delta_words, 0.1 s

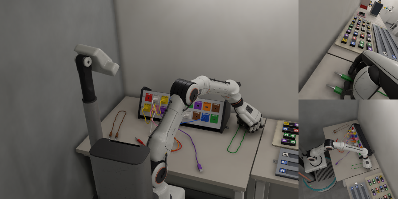R 467 1178 1685, -2 95 31, 85 17 -49, 12, tips 24 42 155, 25 90 156, 9 62 105, -14 57 94, -31 56 84. Base. Camera 1178, -3 50 87, 100 7 0

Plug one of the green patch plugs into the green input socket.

R left 1 down 3 tipaway 0 close 1t500502500i500499501m499500500r500500500l501500499 B500500500
